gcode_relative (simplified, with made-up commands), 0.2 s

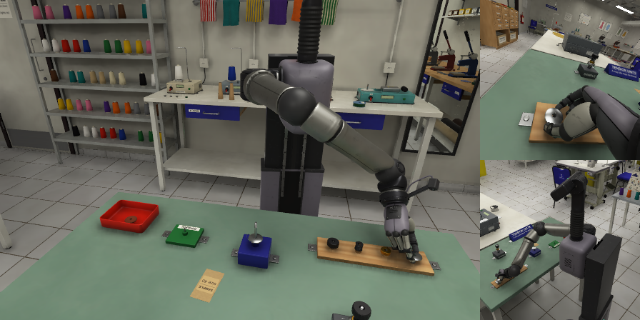R 488 210 25, 33 41 -85, 81 -58 3, 18, tips 13 18 104, 13 59 105, 6 37 57, -8 34 51. Base. Camera 1029 -161 501, -91 -5 -42, -5 100 0

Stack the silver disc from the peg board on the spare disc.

G91 G1 X0.0 Y0.0 Z0.0 A0.0 B0.0 C0.0 S3.0
M100 (middle) 0.0 0.1 -1.6
M100 (ring) 0.0 0.0 -1.1
